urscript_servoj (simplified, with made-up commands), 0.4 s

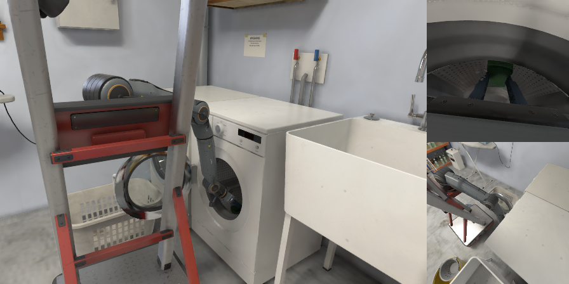R joints 71 101 68 21 -35 -7, 248 -696 291, 2 -72 -70, 100 5 -2, 46. Torso joints 526. Camera -903 177 1167, 81 -49 -32, -50 -86 3
servoj([1.2457, 1.7627, 1.1799, 0.3683, -0.6097, -0.1238])
rq_move(163)
set_torso([0.526])

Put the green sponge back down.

servoj([1.1843, 1.5979, 1.4317, 0.4525, -0.7066, -0.0712])
rq_move(167)
